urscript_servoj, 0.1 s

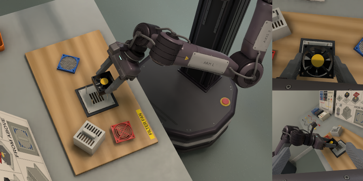R joints -22 51 59 141 -68 29 -78, 383 -221 342, 53 79 -31, 67 -62 -41, 110. L joints 30 14 -34 105 -68 -71 -92, 538 -3 97, 58 -23 -78, -37 -93 0, 59. Torso joints 720. Base. Camera 1061 514 1276, -41 -31 -86, -69 72 7
servoj([-0.3923, 0.8847, 1.0253, 2.4541, -1.1857, 0.5007, -1.3675]) # right
rq_move(0) # right
servoj([0.5158, 0.2379, -0.6001, 1.8257, -1.1916, -1.2372, -1.6092]) # left
rq_move(118) # left
set_torso([0.720])
set_base([0.000, 0.000, 0.0000])

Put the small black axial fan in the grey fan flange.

servoj([0.5387, 0.2411, -0.6187, 1.7981, -1.1602, -1.2220, -1.6242]) # left
rq_move(127) # left
set_base([0.000, 0.000, 0.0001])
